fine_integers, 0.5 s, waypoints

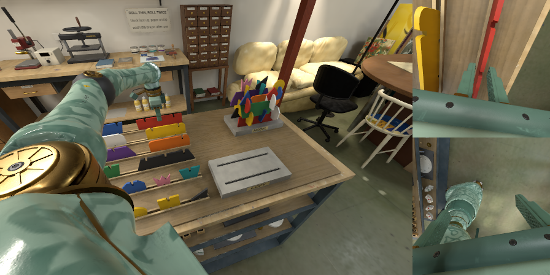R 354 -289 293, 0 0 -100, 0 -100 0, 110. L 411 698 80, 0 1 -100, 45 89 0, 21. Base. Head 46 41. Camera 119 61 519, 52 54 -66, 72 -69 0
35386,-28925,29276,31415,4,-10,11000,41067,69819,8018,-7227,-30532,-83,2108,0,0,0,8028,7145

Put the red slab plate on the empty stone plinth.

35377,-28956,29273,31417,2,-4,11000,41098,69739,6716,-7246,-30591,-59,2108,-2,-3,2,8026,7145
